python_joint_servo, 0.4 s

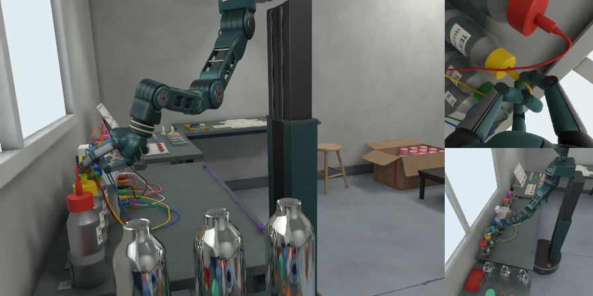R joints -48 43 59 -17 -86 47, 602 385 240, 89 -1 -46, 46 0 89, 17, tips 0 29 106, 9 5 151, -9 5 152. Torso joints 763. Base. Camera 497 1277 447, -25 -95 -20, -96 26 -5
arm.servo_j([-0.836, 0.748, 1.024, -0.298, -1.508, 0.824])
arm.gripper.move(0.017)
arm.move_thumb(0.000, 0.029, 0.106)
arm.move_index(0.009, 0.005, 0.151)
arm.move_middle(-0.009, 0.005, 0.152)
torso.move(0.763)
base.move(0.000, 0.000, 0.000)

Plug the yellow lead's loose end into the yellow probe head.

arm.servo_j([-0.836, 0.748, 1.027, -0.299, -1.508, 0.823])
arm.gripper.move(0.032)
arm.move_thumb(0.000, 0.029, 0.105)
arm.move_index(0.019, 0.011, 0.150)
arm.move_middle(-0.019, 0.011, 0.150)
